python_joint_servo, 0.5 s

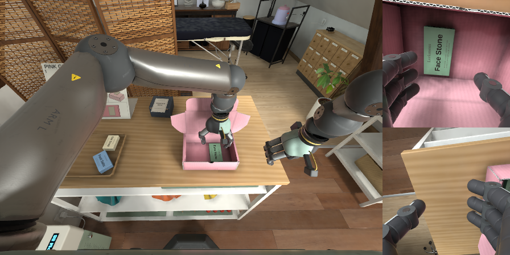R joints 130 69 -122 140 -80 3 70, 401 -312 1033, 18 0 -98, 3 100 1, 53, tips 0 -36 145, 23 34 146, 0 34 146, -23 34 146. L joints 105 -8 -111 77 -71 18 88, 511 -102 968, 1 1 -100, -3 100 1, 71, tips 0 45 145, 23 -43 146, 0 -43 146, -23 -42 146. Torso joints 766. Base. Head 0 49. Camera 133 -4 1490, 66 0 -75, 0 -100 0
right.servo_j([2.260, 1.207, -2.123, 2.438, -1.389, 0.055, 1.214])
right.gripper.move(0.053)
right.move_thumb(0.000, -0.036, 0.145)
right.move_index(0.023, 0.034, 0.146)
right.move_middle(0.000, 0.034, 0.146)
right.move_ring(-0.023, 0.034, 0.146)
left.servo_j([1.825, -0.143, -1.937, 1.347, -1.234, 0.320, 1.529])
left.gripper.move(0.071)
left.move_thumb(0.000, 0.045, 0.145)
left.move_index(0.023, -0.043, 0.146)
left.move_middle(0.000, -0.043, 0.146)
left.move_ring(-0.023, -0.042, 0.146)
torso.move(0.766)
base.move(0.000, 0.000, 0.000)
head.move(0.000, 0.848)

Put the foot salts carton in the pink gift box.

right.servo_j([2.261, 1.210, -2.123, 2.438, -1.390, 0.055, 1.212])
right.gripper.move(0.052)
right.move_index(0.023, 0.035, 0.146)
right.move_middle(0.000, 0.035, 0.146)
right.move_ring(-0.023, 0.035, 0.146)
left.servo_j([1.898, 0.236, -1.980, 1.748, -1.196, 0.252, 1.698])
left.gripper.move(0.070)
left.move_ring(-0.023, -0.043, 0.146)
head.move(0.001, 0.848)
